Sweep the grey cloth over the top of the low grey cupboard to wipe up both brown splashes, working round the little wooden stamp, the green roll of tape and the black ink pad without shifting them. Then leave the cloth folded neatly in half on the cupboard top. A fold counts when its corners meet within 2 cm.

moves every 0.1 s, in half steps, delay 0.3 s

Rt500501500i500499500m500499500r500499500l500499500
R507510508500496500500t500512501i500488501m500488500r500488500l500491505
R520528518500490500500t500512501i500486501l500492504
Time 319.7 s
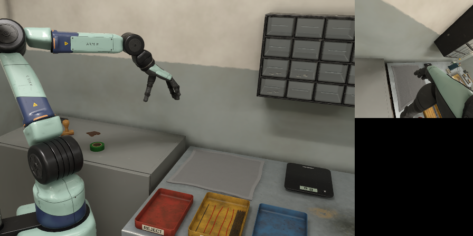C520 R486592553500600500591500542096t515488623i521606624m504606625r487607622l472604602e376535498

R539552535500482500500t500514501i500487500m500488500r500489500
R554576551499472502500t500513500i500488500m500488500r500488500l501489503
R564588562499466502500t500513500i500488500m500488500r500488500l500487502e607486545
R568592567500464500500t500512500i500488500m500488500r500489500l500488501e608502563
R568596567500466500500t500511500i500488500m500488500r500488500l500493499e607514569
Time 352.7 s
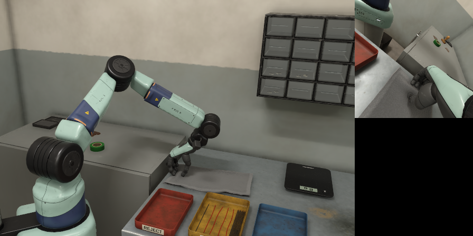C520 R506664536501600500404502528020t516532623i521566624m504568624r488566622l472567609e450567538

Ri500500501m500500501r500498500l500498500
Rm500499500r500498500l500498500
hold
Rr500498500
Rt500501500
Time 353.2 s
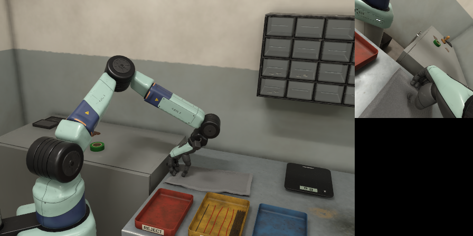C520 R506664536501600500404501528022t516529624i521566625m504566625r488563622l472565609e450567538

Rt501512497i500494498m500496499l500499500
R500506500t502526490i500486495m500492498
Rt504537482i500479492m500489496
Rm500491497r500499500l500499500
Ri499483493m500492497r500498500l500498500
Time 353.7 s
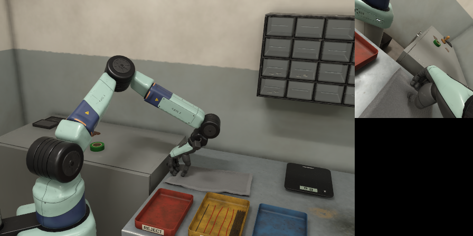C520 R506664536501600500404501528014t516535622i521563624m504564624r488561622l472563609e450567538

R501504498t503526485i498481493m500491497l500497500
Rt503527485m501490497r499498500l501497500
Ri499480493m501490497r499498500
Rt504528484i499479492m501489497r500497500l500498500
Rt504529483m500489496l500497500
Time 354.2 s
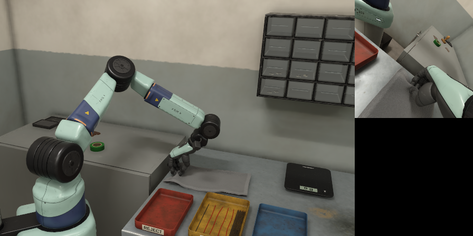C520 R506665536501600500404501528002t516544620i521560624m504560623r488558622l472560609e450567538

Rt504530483i498478491m500489496r500498500
Rm501489496r500498500l500498500
R499498502501502503500t504531482m501488495
R498484504503504508500i499477490r500498500l500498500
R496466509504506515500t504532481
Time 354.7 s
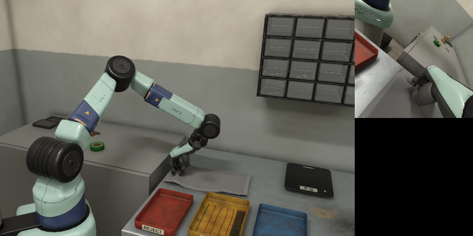C520 R506664536501600500404501528001t516543621i521559625m504558624r487555622l472557609e450567538

R495446520507508523500m501488495
R496440529510512527500i501476490r500499500
R498444532512518527500
R498452537512524526500t505532481m501487494l500499500
R500456542512526526500r500499500
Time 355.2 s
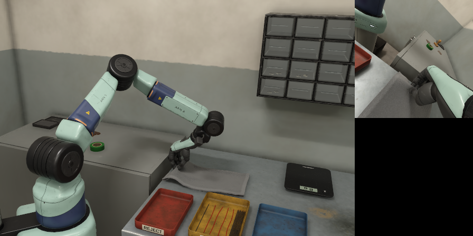C520 R504657538490599503406490532000t515543621i518559625m504558625r487553622l472554609e452565536

R500460544511524523500t503532481
R501464540510520522500i496476489m500487494
R502474529509516515500t503532481
R501486516505508509500r500499500l500499500
Rt503532481i496475489
